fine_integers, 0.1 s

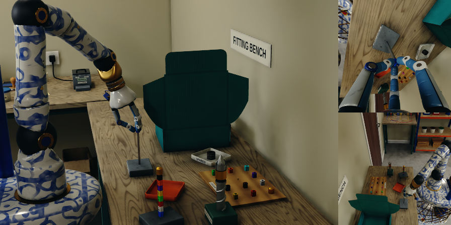R 363 210 1009, 35 -1 -94, 94 0 35, 8, tips 0 -8 147, 13 7 147, -12 6 148. Base. Camera 179 -1391 1554, 18 94 -30, 98 -19 -3
36347,20968,100949,20307,20201,3501,828,0,-836,14679,1265,654,14746,-1228,635,14762,0,0,0

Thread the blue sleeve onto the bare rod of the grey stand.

36384,20985,98544,20134,20004,3897,0,0,-782,14657,925,512,14632,-875,529,14634,5,4,1
